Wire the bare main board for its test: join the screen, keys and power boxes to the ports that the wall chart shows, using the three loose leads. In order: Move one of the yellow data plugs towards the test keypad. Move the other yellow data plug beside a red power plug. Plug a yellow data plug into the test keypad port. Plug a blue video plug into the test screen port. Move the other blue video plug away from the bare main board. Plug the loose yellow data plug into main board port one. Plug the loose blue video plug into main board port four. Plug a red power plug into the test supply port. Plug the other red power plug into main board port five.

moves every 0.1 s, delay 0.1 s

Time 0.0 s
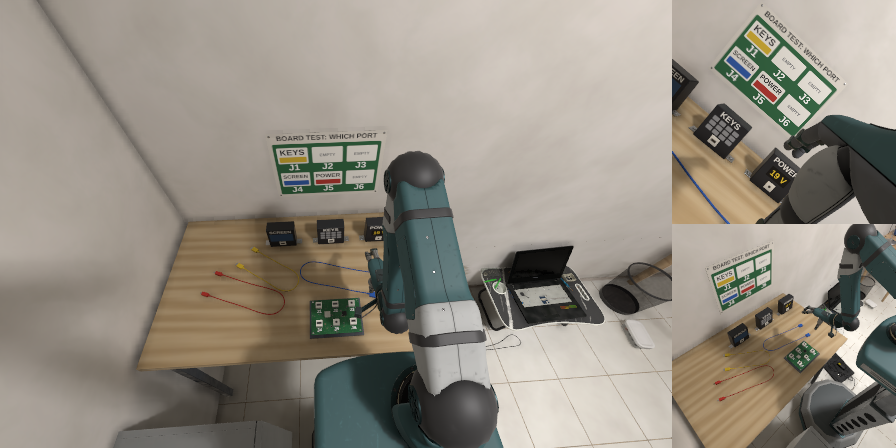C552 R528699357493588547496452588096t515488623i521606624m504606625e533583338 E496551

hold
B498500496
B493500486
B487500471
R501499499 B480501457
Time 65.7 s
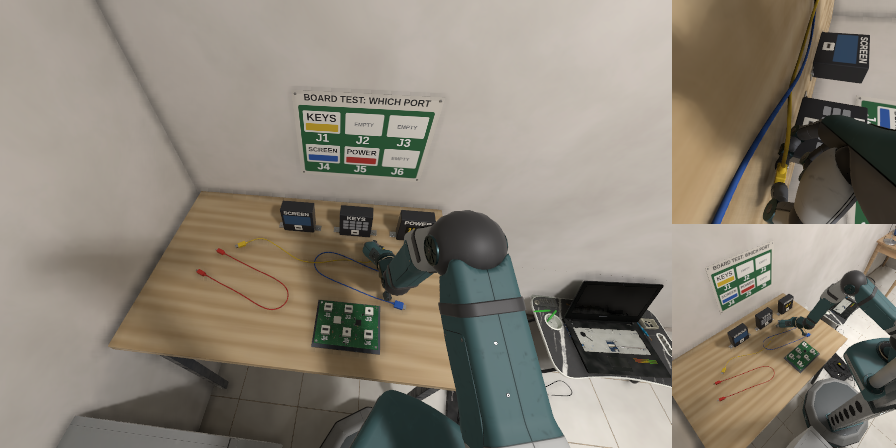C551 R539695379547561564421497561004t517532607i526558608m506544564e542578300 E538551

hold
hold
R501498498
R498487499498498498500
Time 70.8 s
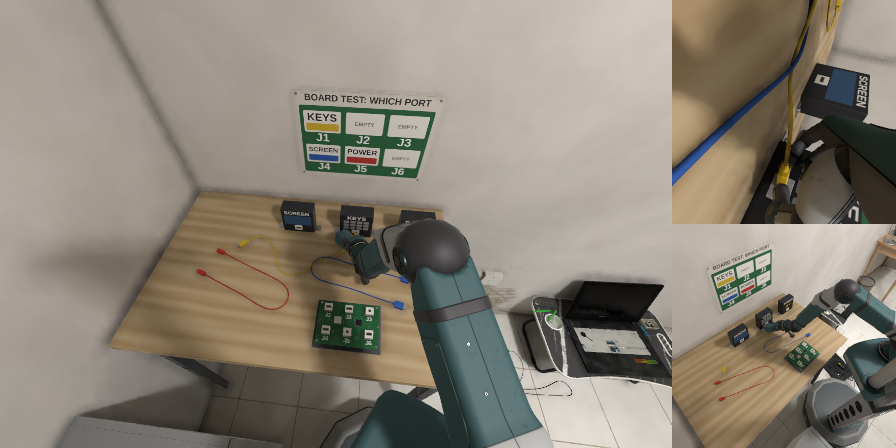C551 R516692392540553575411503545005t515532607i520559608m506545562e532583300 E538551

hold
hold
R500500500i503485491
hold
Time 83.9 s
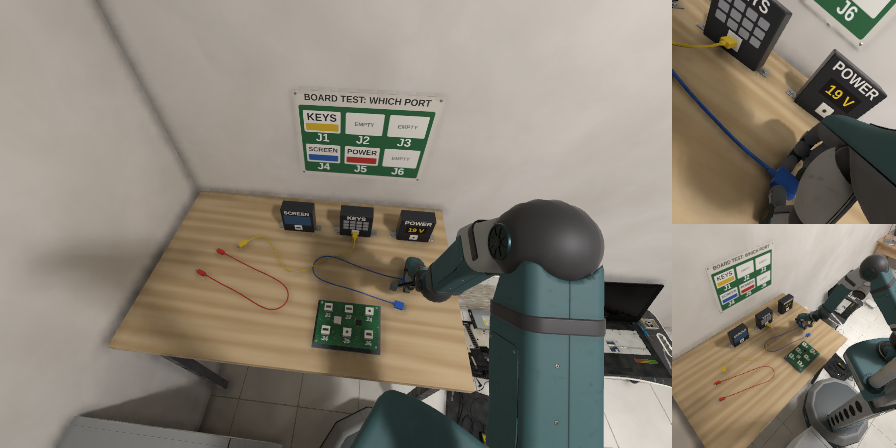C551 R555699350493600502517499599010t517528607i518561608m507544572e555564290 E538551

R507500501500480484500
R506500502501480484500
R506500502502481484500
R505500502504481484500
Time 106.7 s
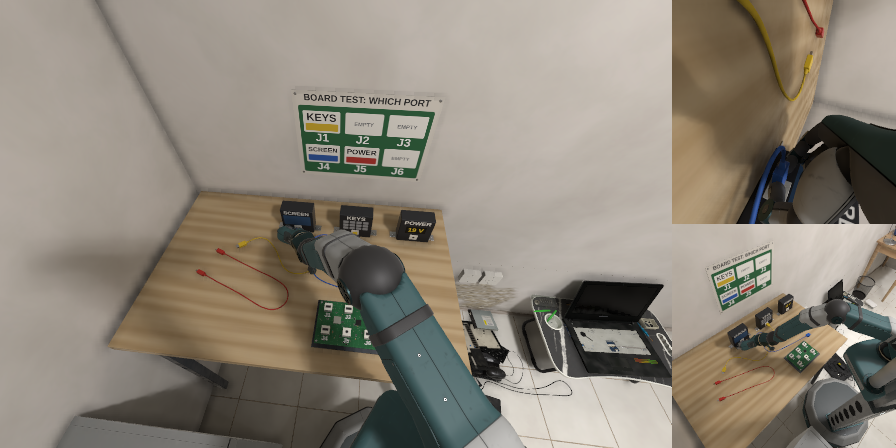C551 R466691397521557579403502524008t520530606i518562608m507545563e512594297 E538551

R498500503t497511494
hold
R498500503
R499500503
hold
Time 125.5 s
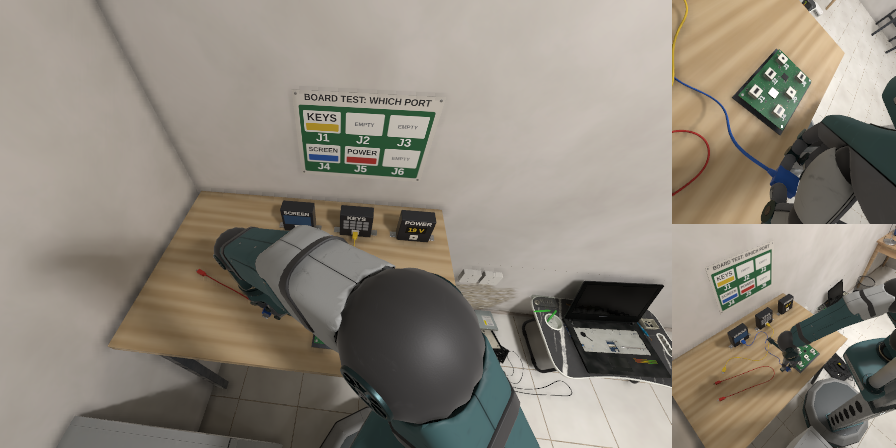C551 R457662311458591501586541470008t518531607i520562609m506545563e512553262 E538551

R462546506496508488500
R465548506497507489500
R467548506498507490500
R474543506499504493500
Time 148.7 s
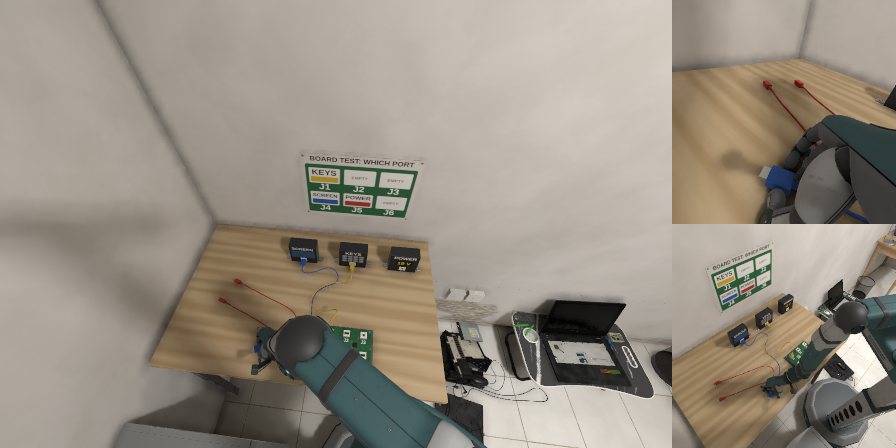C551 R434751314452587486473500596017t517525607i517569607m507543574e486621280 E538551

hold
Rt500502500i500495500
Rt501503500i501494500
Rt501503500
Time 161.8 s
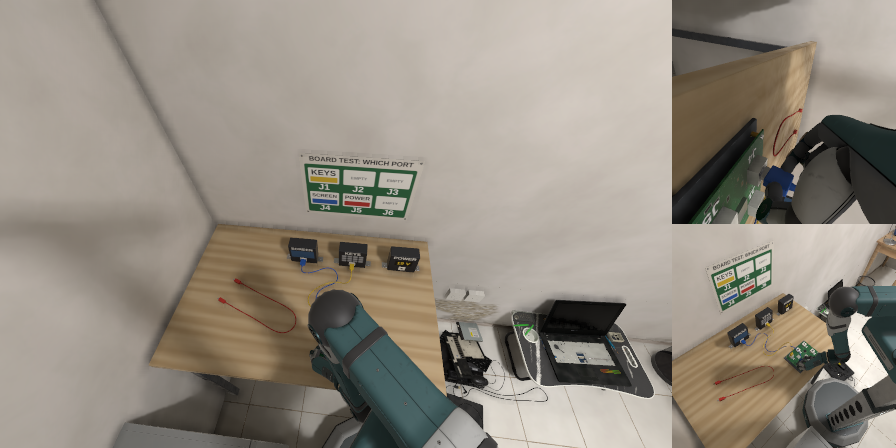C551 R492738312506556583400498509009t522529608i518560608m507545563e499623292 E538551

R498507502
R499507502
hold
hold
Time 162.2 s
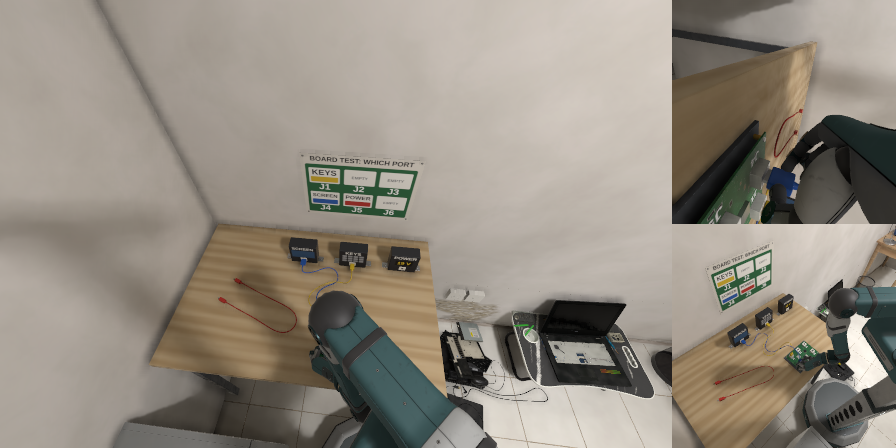C551 R492739312506556583400497509008t517530607i518561609m507545562e499623292 E538551

hold
R500506501
R500507501
R500508501i505476483
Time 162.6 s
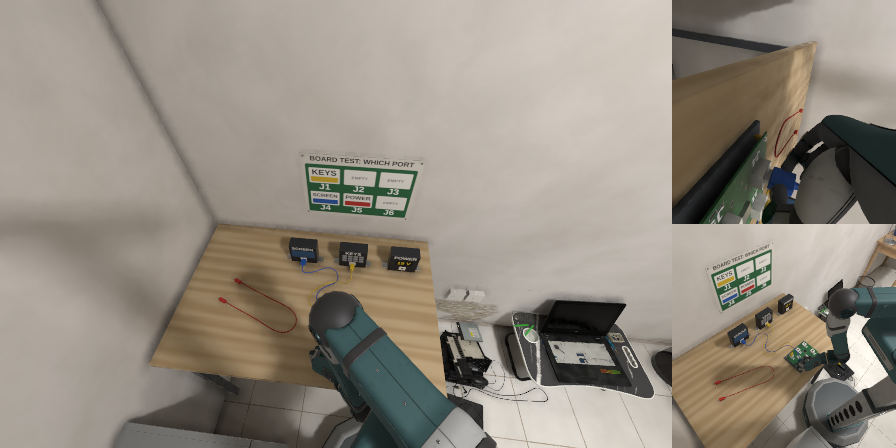C551 R492739312506556583400497510008t516530607i518562609m507545562e499624292 E538551

R500509501
R500509501
R500509501
hold
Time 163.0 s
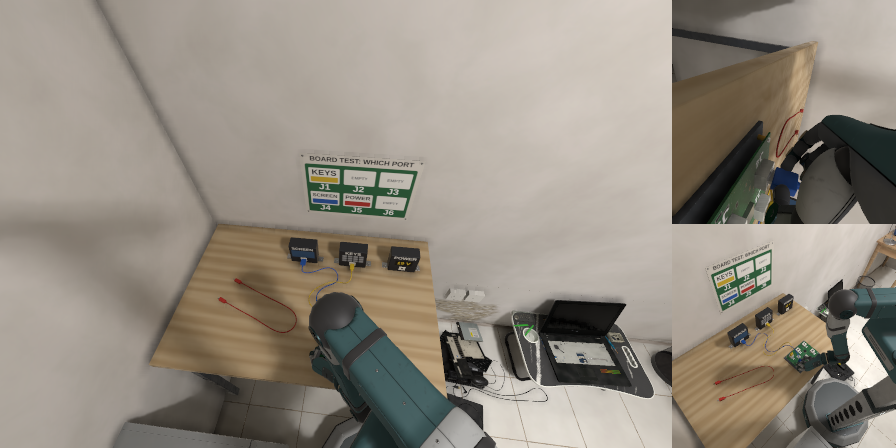C551 R492740312506556583401497510008t514531606i519562609m507545562e499625293 E538551

hold
R500509501
R500510500
R500510500
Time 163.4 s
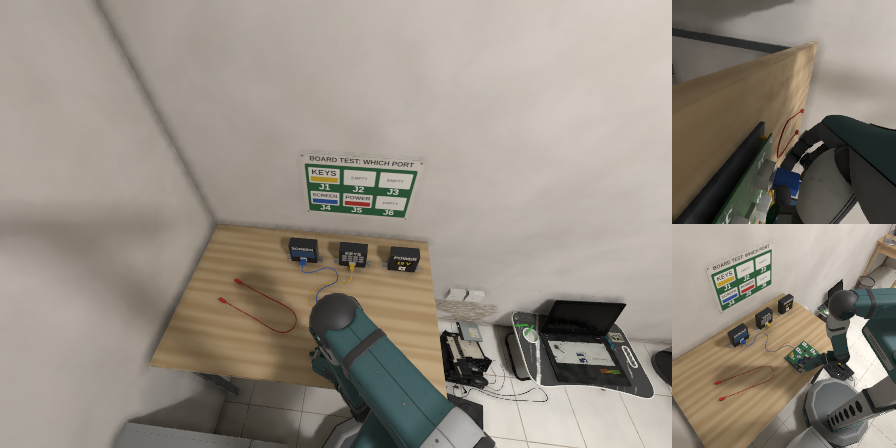C551 R492741312506556583401497510008t513531606i519562609m507545562e499626292 E538551

R500509499
R500510499
R500510500
hold
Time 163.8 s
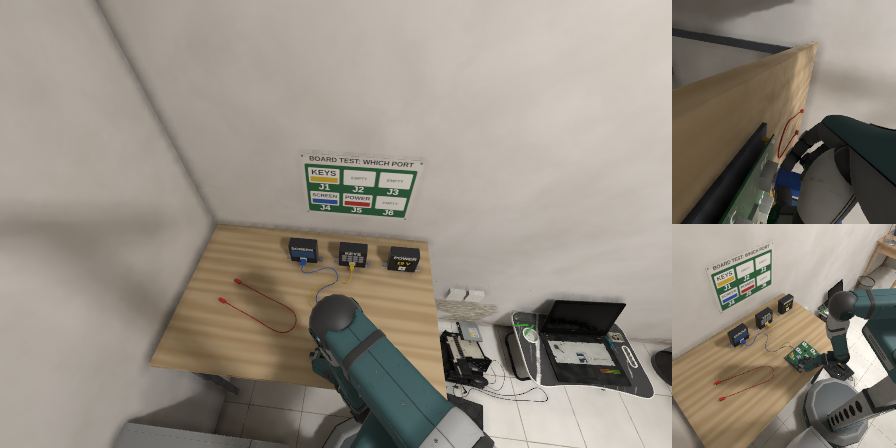C551 R492742312506556583401496509008t512531606i518562609m507545562e499627292 E538551

hold
hold
R499504500
R499502500t505517491i503481488
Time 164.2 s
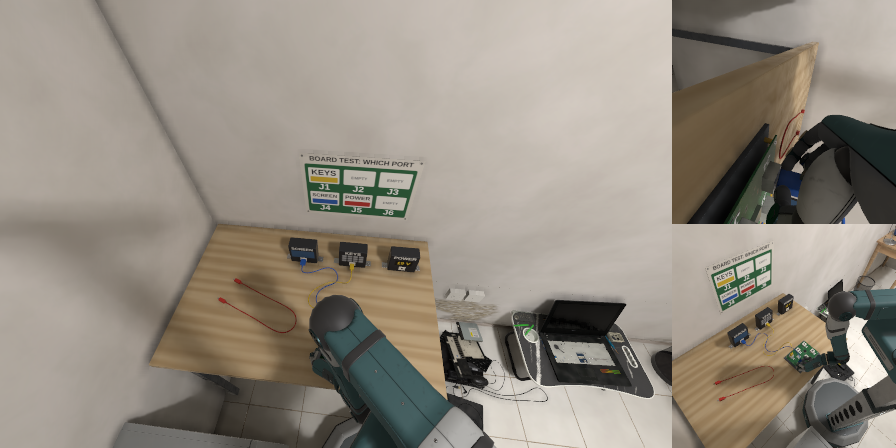C551 R492742312506556583401496509008t513531607i519562609m507545562e499627292 E538551

Rt502506497i501493497
Rt500499500i500501500
Rt499497500i499503500
R500502501t499495500i499506500
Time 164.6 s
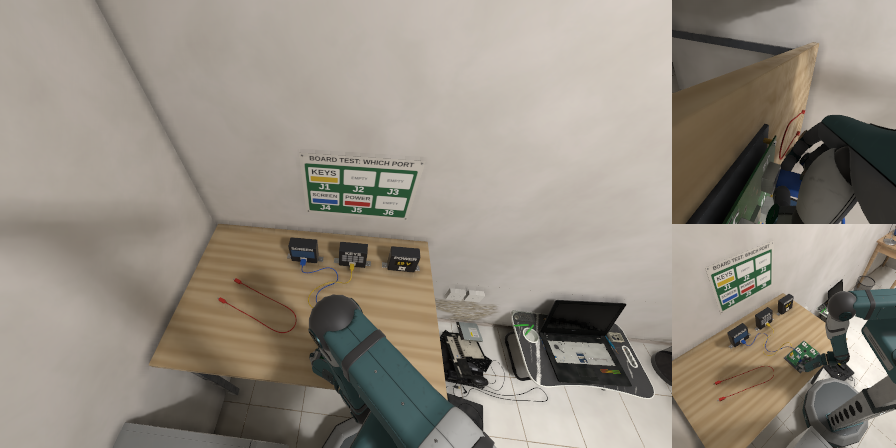C551 R492742311506556583400497509009t513530607i519562609m507545562e499627292 E538551

Rt502493501i499507499m500499505
Rt504494501i499504499m500498507
Rt504499500m500499508
R500500499t503502499i500499499m500500506
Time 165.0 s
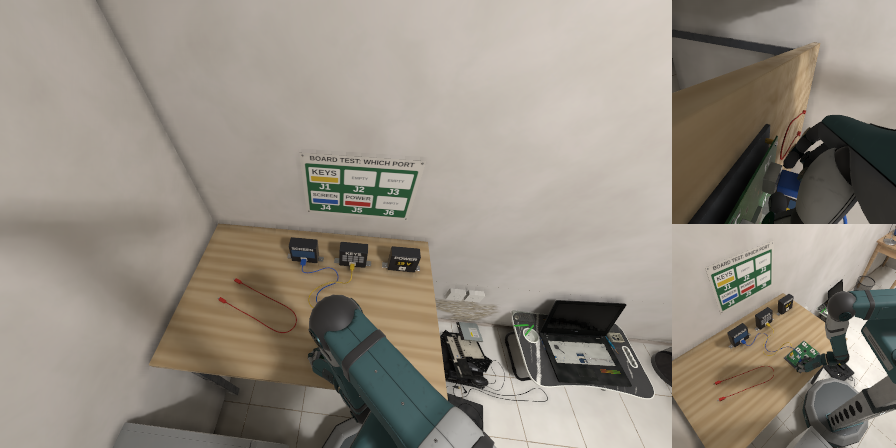C551 R492742311506556583400497509019t515523608i517569609m507544568e499627292 E538551

R500497496500499500500t501503499m500500503
R499494491500498500500m499500504
R499490486500497500500
R499488482500496500500m500500502
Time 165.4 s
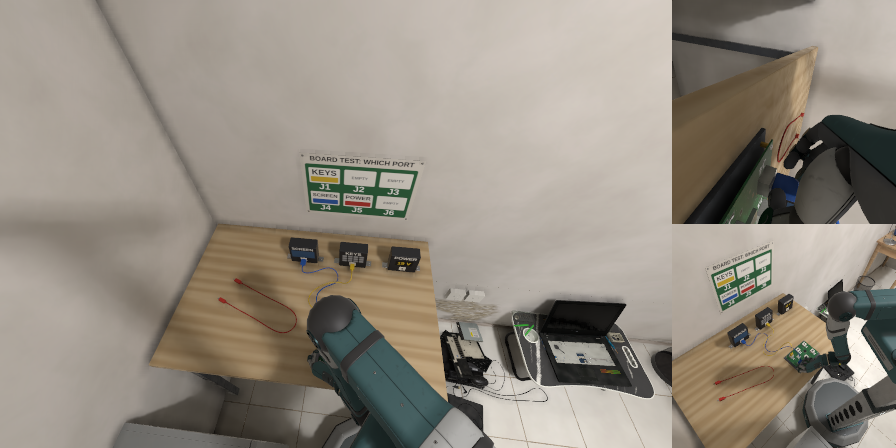C551 R492740309505556583400497507015t517526607i517568608m506543573e498626291 E538551

R499489484500497500500
R499492489500498500500
R499496494
hold
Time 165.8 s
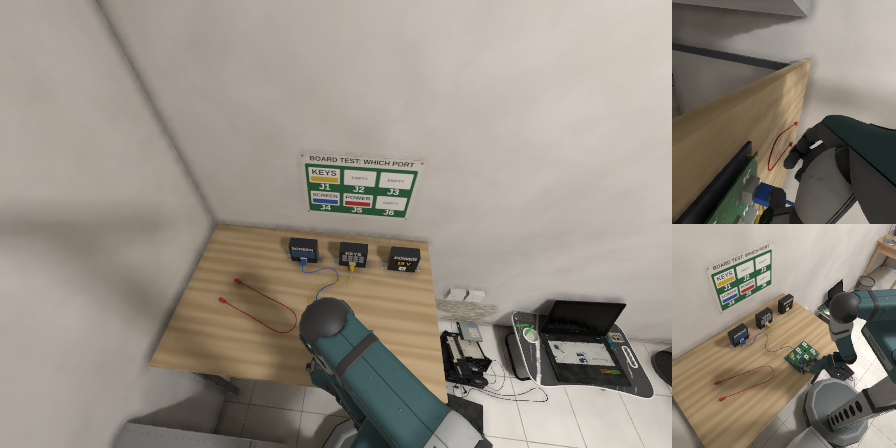C551 R491736303501556583400498503015t517526607i517568608m506543574e495623289 E538551

hold
hold
R489496502498500502500t500497500i499502500
R476490505494500505500
R461484506491500507500
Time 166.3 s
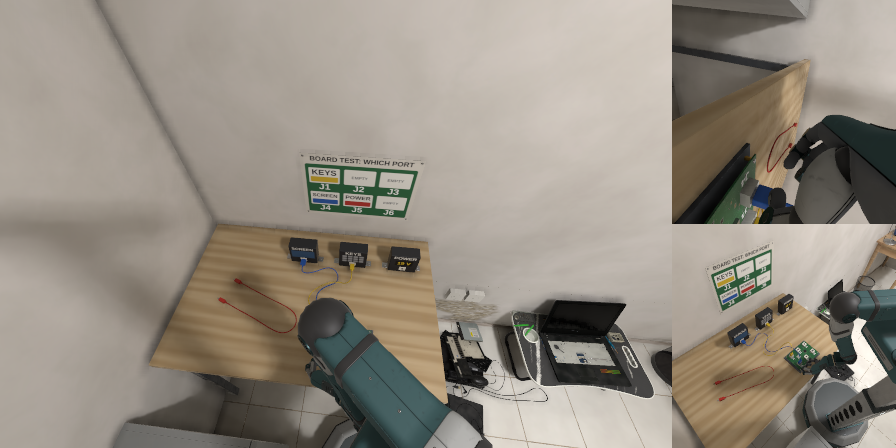C551 R489736303500557582400496503016t517526607i517568608m506543574e494622288 E538551

R450480506488500509500i500501500
R445476508485502510500
R446474511483504511500
R450471518482508512500
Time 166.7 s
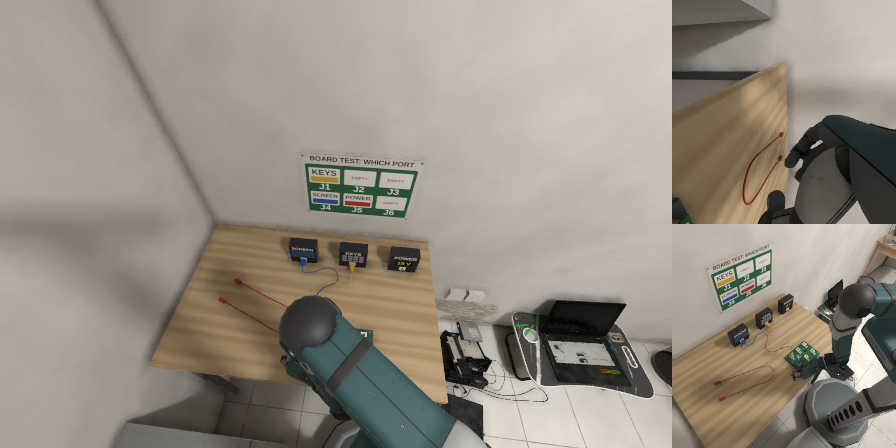C551 R470728306493570571401484506019t517523607i517570608m506543574e489606282 E538551

R453469525480512513500
R458468532479515514500
R463468536478517514500
R468467541478519514500
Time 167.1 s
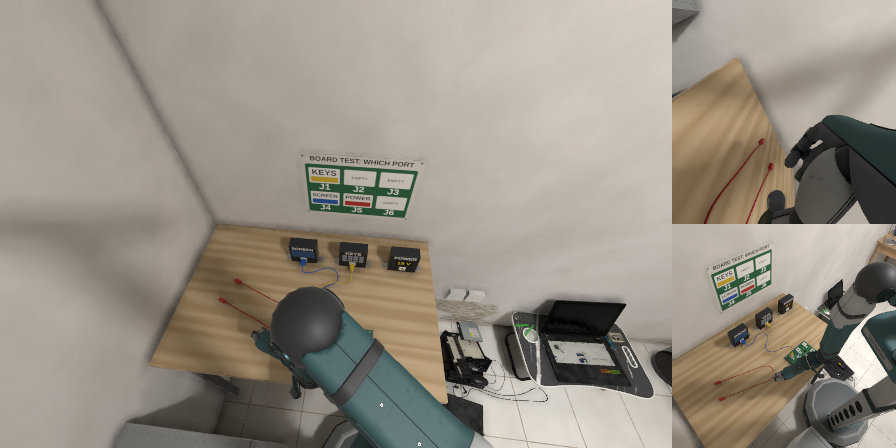C551 R449716316488586550409471529019t517523607i517570608m506543574e491590278 E538551

R472467544479520514500
R475468546480520515500
R477468547480521515500
R478469548481521514500
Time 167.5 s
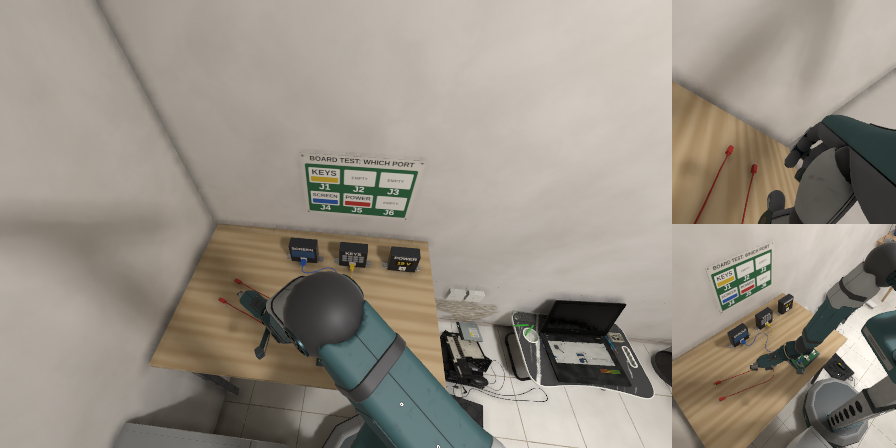C551 R436702334480594526429467563019t517523607i517570608m506543574e496582279 E538551

R479469548482520514500
R481469549482521515500
R482469549482521515500
R483470549483521515500
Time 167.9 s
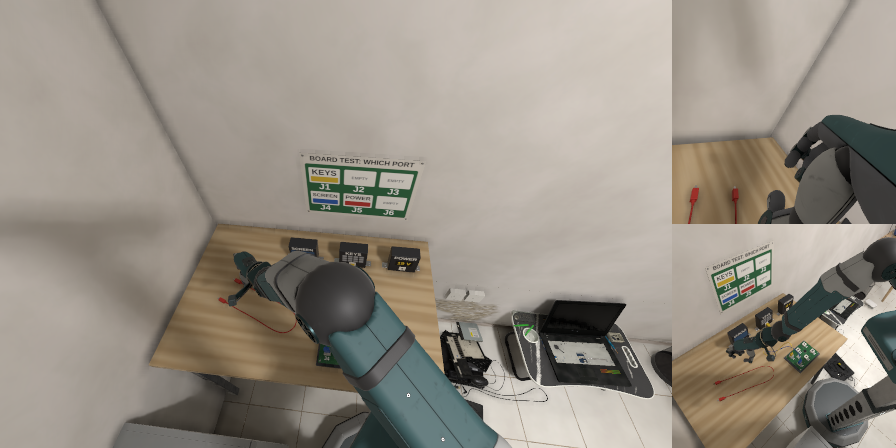C551 R426689354464593508460477589019t517523607i517570608m506543574e500582282 E538551

R485471548485520514500
R489477539488516511500
R494483528491512508500
R498491515496507505500
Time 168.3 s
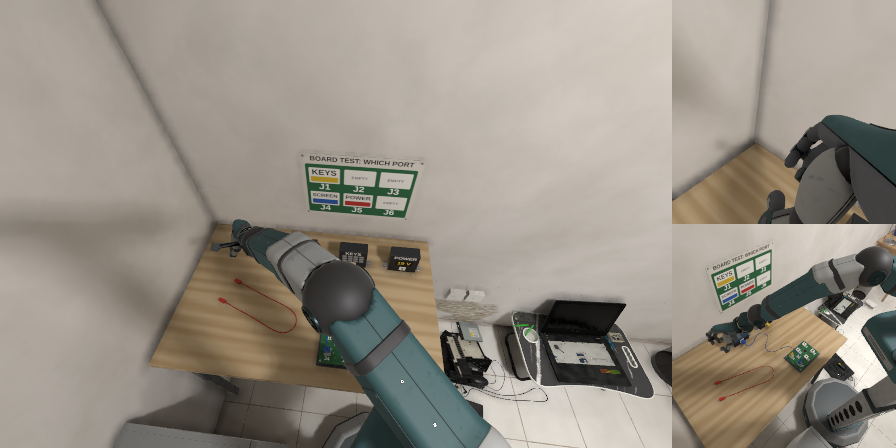C551 R419678372449586500487493599019t517523607i517570608m506543574e500590287 E538551

hold
hold
R500500500500500500500
hold
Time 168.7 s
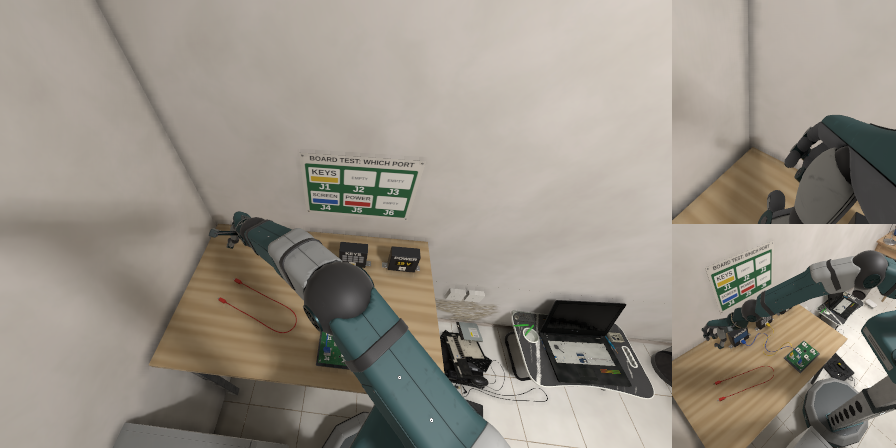C551 R418674377444583499496498600019t517523607i517570608m506543574e500592288 E538551

hold
hold
R501502500
R501507500e500506500
R500512500e500512500
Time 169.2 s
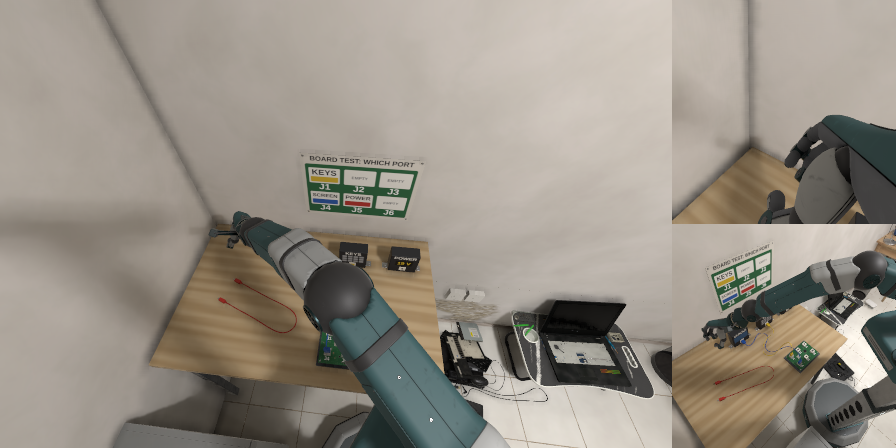C551 R418675377444583499496498600019t517523607i517570608m506543574e500593288 E538551

R500515500e500516500
R500518500e500519500
R500523499e500522500
R500525500e499524500
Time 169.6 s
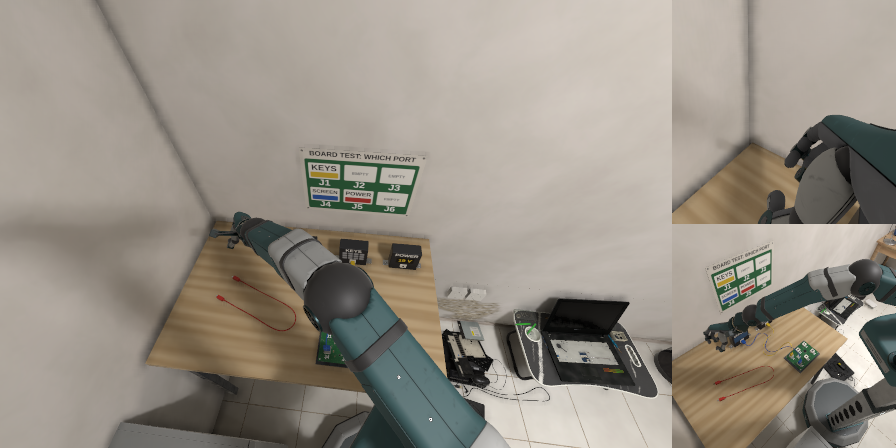C551 R418675377444583499496498600019t517523607i517570608m506543574e500593288 E538551

R500524500e500523500
R500521500e500521500
R501520499e500520500
R501520500e500520500
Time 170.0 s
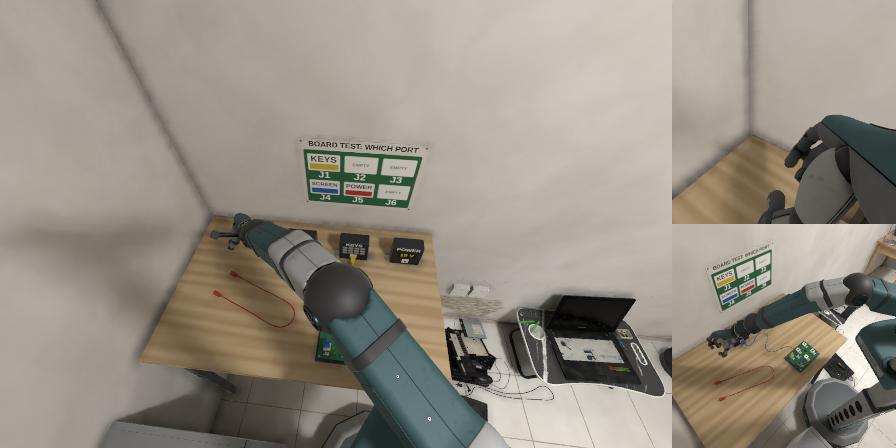C551 R418676377444583499496498600019t517523607i517570608m506543574e500594288 E538551

R500519500e500520500
R500520500e500520500
R500520499e500520500
R500519500e500520500
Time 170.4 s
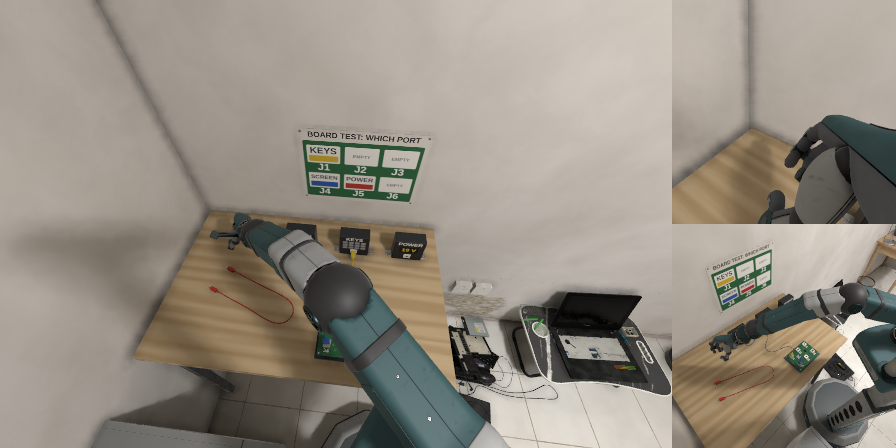C551 R418676377444583499496498600019t517523607i517570608m506543574e500594288 E538551

R500518500e500519500
R501519500e500519500
R501519500e500519500
R500518500e500519500
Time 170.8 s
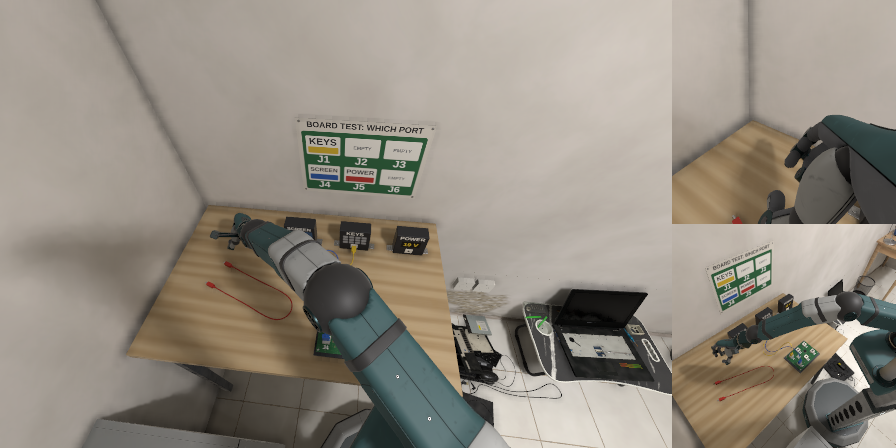C551 R418676377444583499496498600019t517523607i517570608m506543574e500595288 E538551

R500518500e500519500
R500519499e500520500
R500522500e500522500
R500521500e500521500
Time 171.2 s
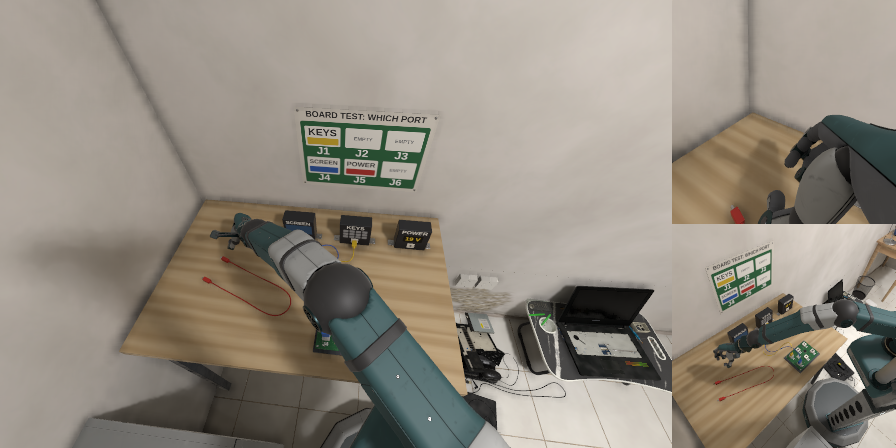C551 R418676377444583499496498600019t517523607i517570608m506543574e500593288 E538551

R500519500e500519500
R501518499e500518500
R501519499e500519500
R500520500e500521500
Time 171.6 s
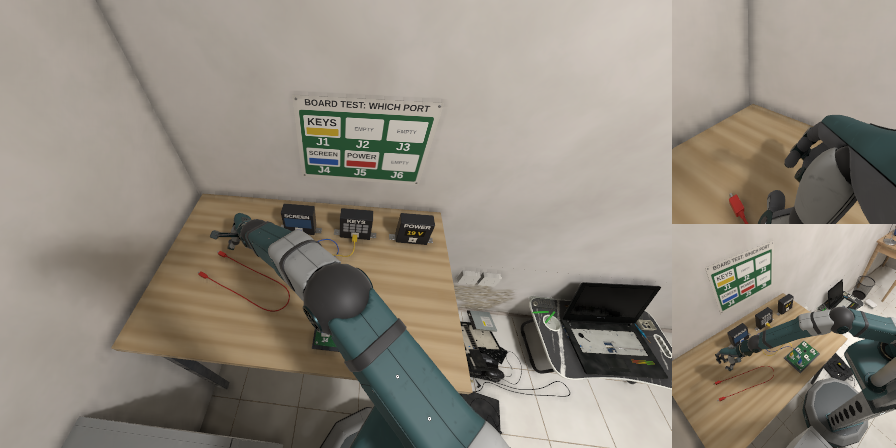C551 R418676377444583499496498600019t517523607i517570608m506543574e500593288 E538551

R500521500e500522500
R500520500e500521500
R500517500e500519500
R500513500e501516499
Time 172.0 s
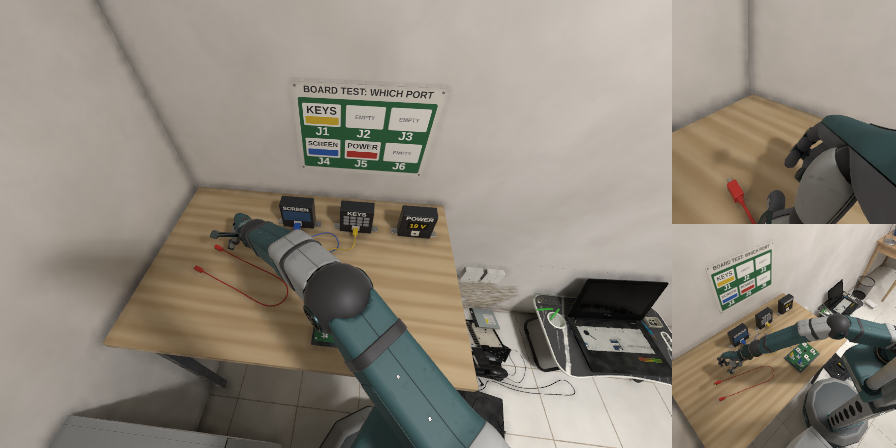C551 R418676377444583499496498600019t517523607i517570608m506543574e500593288 E538551

R500510500e501511498
hold
hold
R494504499
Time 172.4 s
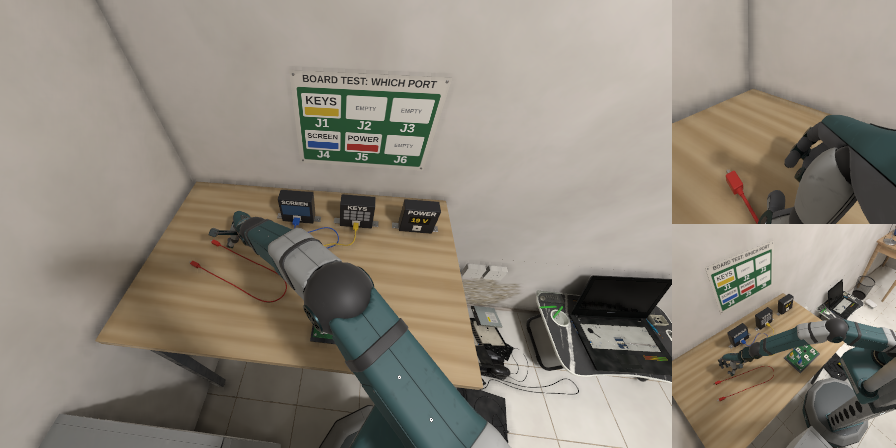C551 R418674377444583499496498600019t517523607i517570608m506543574e500592288 E538551

R487507499499500501500
R478510499499500502500
R473513499499499503500
R475514499
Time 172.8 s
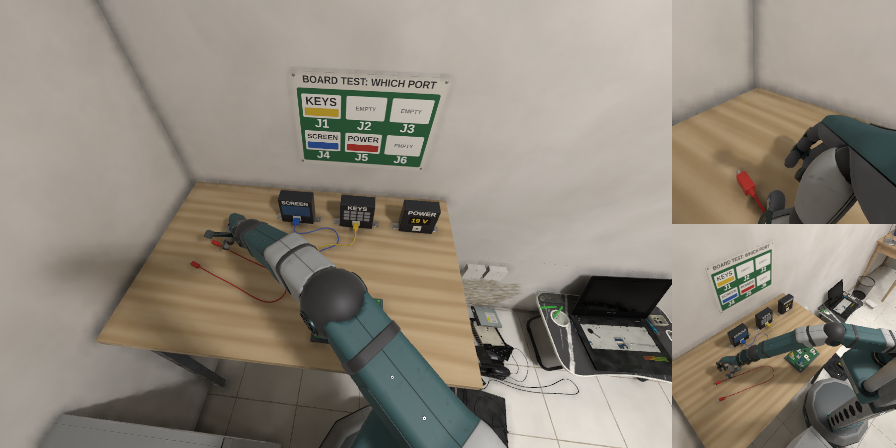C551 R412677377442582498495499600019t517523607i517570608m506543574e498598288 E538551

R479513499500499502500
R487512499500500502500
R494512499
R497510500
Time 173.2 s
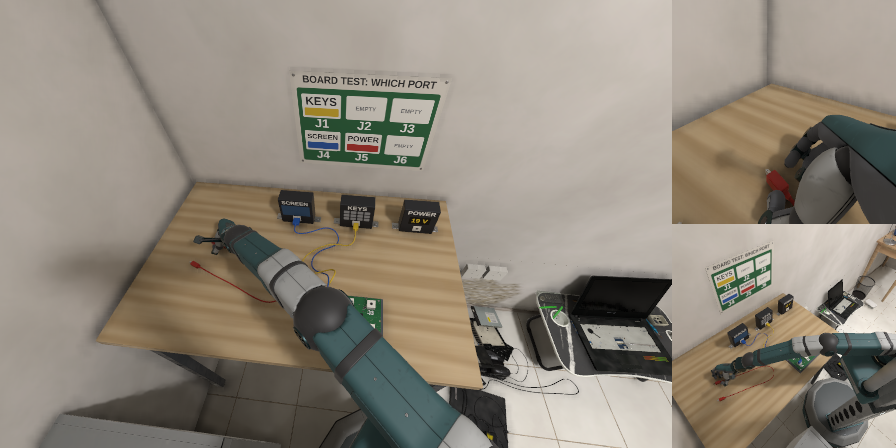C551 R403683376441580496494500600019t517523607i517570608m506543574e495612288 E538551

R498508500
R499504500
hold
hold
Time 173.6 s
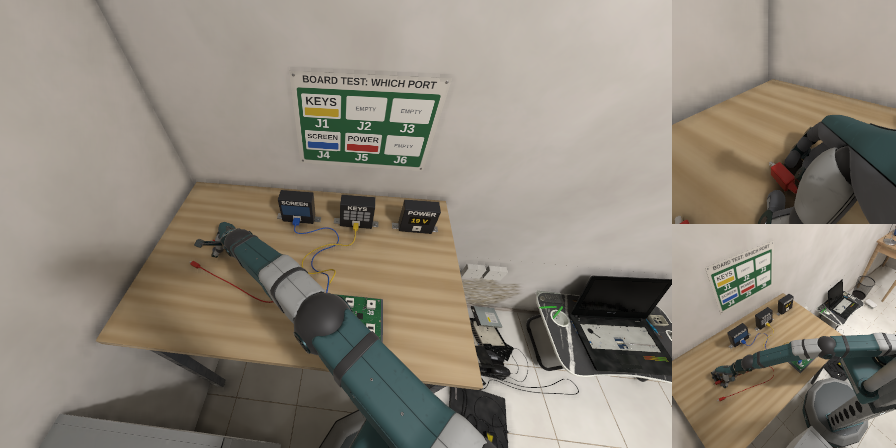C551 R402686376440580496494500600019t517523607i517570608m506543574e494617288 E538551

Rt501505500i501495500
hold
Ri500495500
Rt500502500i500495500
Ri501495500
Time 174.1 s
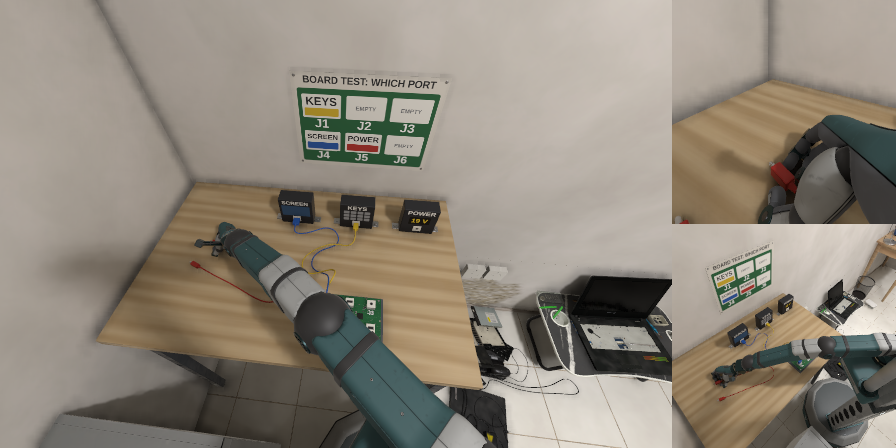C551 R402686376440580496494500600012t518528607i518566608m506543574e494617288 E538551

Rt500502500i501495500
Rt500503500i501495500
Rt500504500i500495500
Rt500504500i500495500
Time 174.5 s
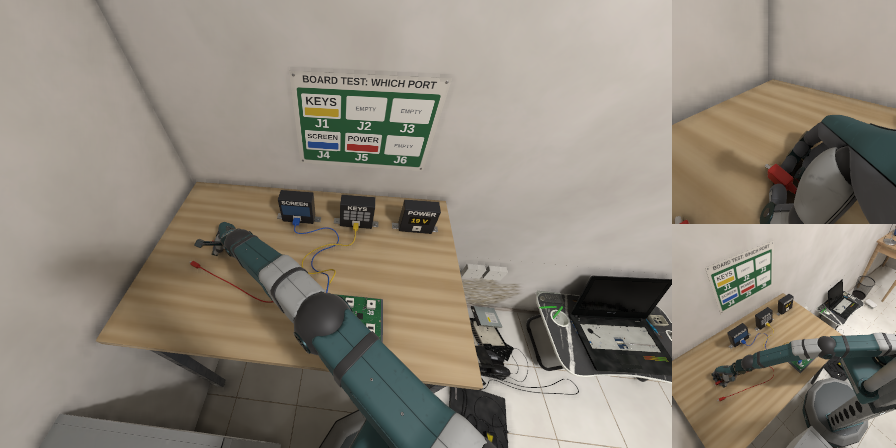C551 R402686376440580496494500600007t518530607i519560608m506543574e494617288 E538551

R500500499500500500500t500501498i500498498m500500499
Rt501506496i502494495m500500497
Rt501510494i502490493
Rt502511495i502490494m500500497
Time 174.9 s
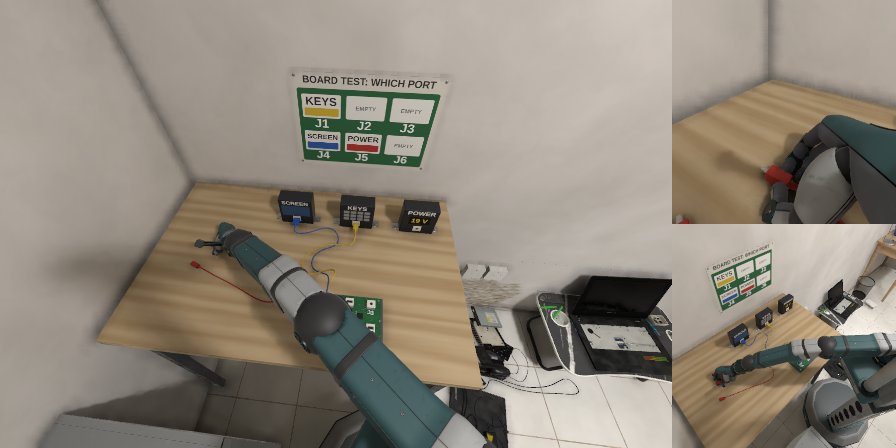C551 R402686376440580496494500600003t517532606i519557607m506543573e494616288 E538551

Rt501511495i502488494m500500497
Rm500500497
Rt501511495i502487493m500500497
Rm500500497
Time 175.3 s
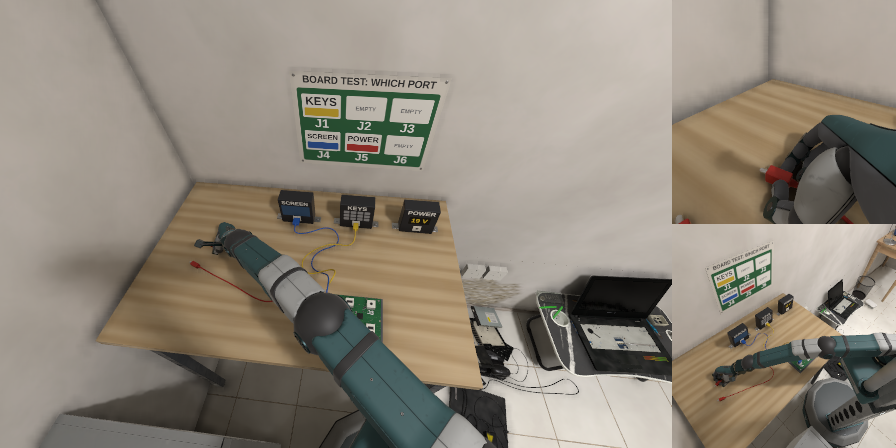C551 R402686376440580496494500600002t517534606i518557608m507544569e494616288 E538551

hold
Rm500500497
hold
hold
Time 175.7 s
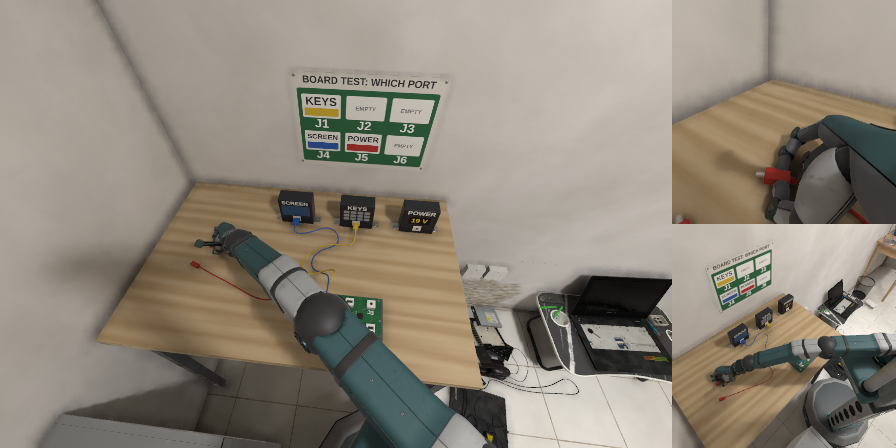C551 R402686376440580496494500600001t517534606i524556608m507544566e494616288 E538551

R501491500t503511494m500501498
R504479501500501500500
R516468501498504501500
R531461501495507502500t504511494i498487491
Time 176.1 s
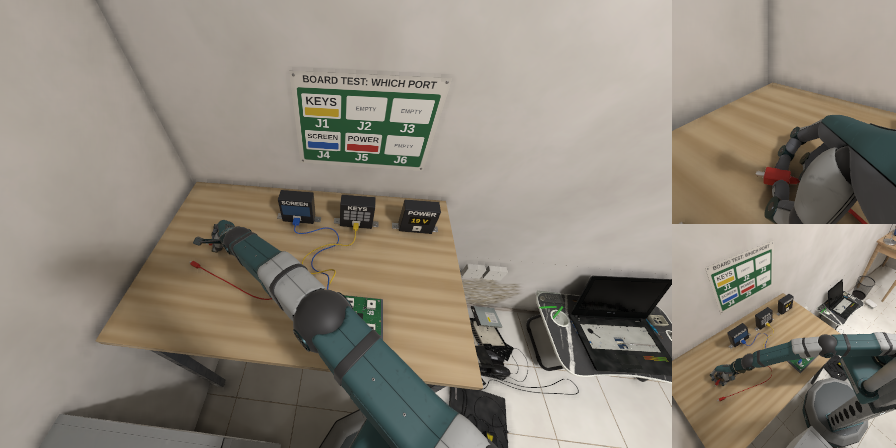C551 R403682376440580497495500600001t517534606i524557609m507544563e495612288 E538551

R541459501494510503500
R546460500493511503500
R548463500492511502500i503488492
R550467500492512502500
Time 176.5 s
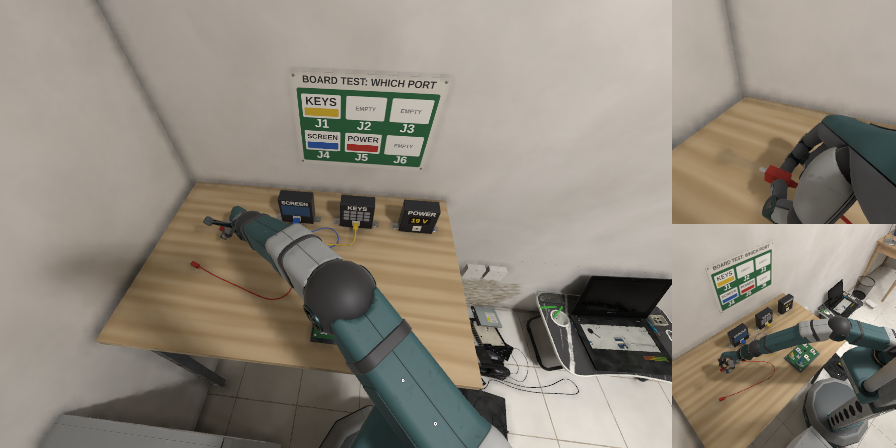C551 R419665377436576499508508599002t519534607i518557608m507545563e502586286 E538551

R553472500493513503500
R555475500493513503500
R557479499493514503500
R559483499493515503500
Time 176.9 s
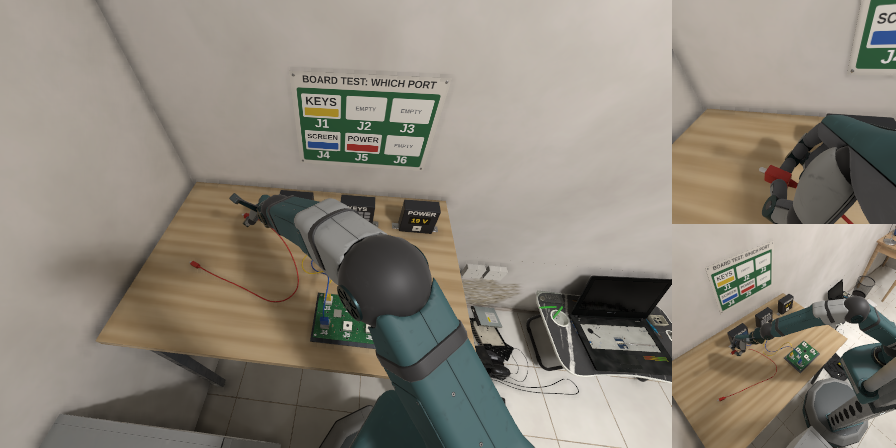C551 R441652377432573504525519595002t519534606i518557608m507545563e514568282 E538551

R560487498493515504500
R560489496493515504500
R561492496493516504500
R562494496493517504500
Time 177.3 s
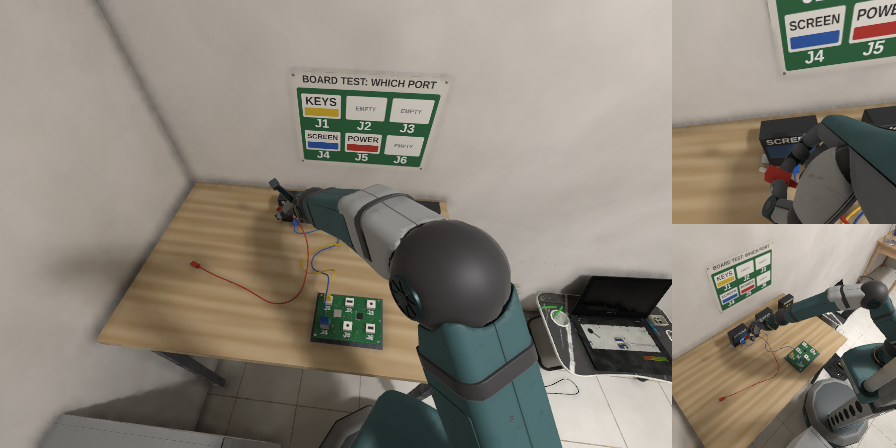C551 R462646376429570511542528586002t519534606i518557608m507545563e525556276 E538551

R562498496493517504500
R562501495494517504500
R562504494494518504500
R562506493494518505500t501511494i503487491
